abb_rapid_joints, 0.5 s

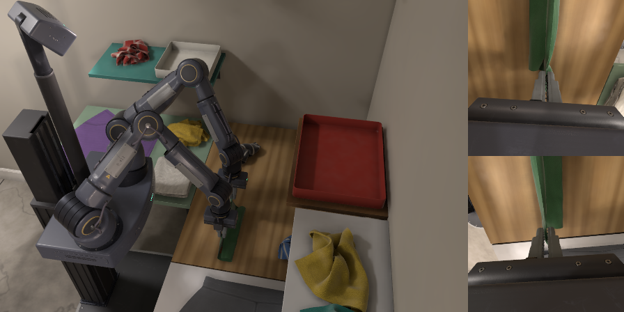R joints -59 77 -59 96 -124 -50 77, 461 -29 865, 0 0 -100, 100 -6 0, 6. L joints 4 49 12 102 -47 42 -50, 470 154 865, 0 0 -100, -100 6 0, 2. Torso joints 568. Base. Camera 681 -927 2154, -13 70 -70, 99 16 -2
T_ROB_R: MoveAbsJ [-59.1,76.8,-58.8,95.9,-124.5,-50.4,76.8], vmax, fine, tool0;
T_ROB_R: g_MoveTo 6.1;
T_ROB_L: MoveAbsJ [4.3,49.0,12.3,101.6,-47.1,41.8,-50.3], vmax, fine, tool0;
T_ROB_L: g_MoveTo 2.0;
Set_torso [568.3];
Set_base [0.0,0.0,0.0];

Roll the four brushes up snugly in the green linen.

T_ROB_R: MoveAbsJ [-62.5,75.1,-55.8,103.6,-122.4,-45.2,75.0], vmax, fine, tool0;
T_ROB_R: g_MoveTo 6.2;
T_ROB_L: MoveAbsJ [2.9,46.9,9.5,109.9,-50.5,36.0,-45.0], vmax, fine, tool0;
T_ROB_L: g_MoveTo 3.8;
